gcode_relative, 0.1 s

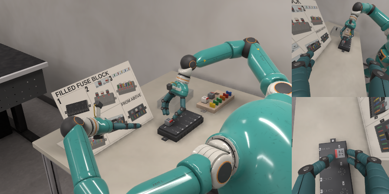R 473 -41 87, 3 46 -89, 100 0 3, 32, tips 0 -25 145, 12 24 147, -12 24 146. L 440 270 195, 18 -88 -44, -94 -29 19, 126, tips 0 75 145, 12 -74 147, -12 -74 147. Base. Camera -332 859 814, 64 -60 -47, -70 -72 -4

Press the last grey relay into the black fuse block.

T1 G91 G1 X1.8 Y-17.0 Z3.2 A-0.3 B0.0 C-3.8 S34.6
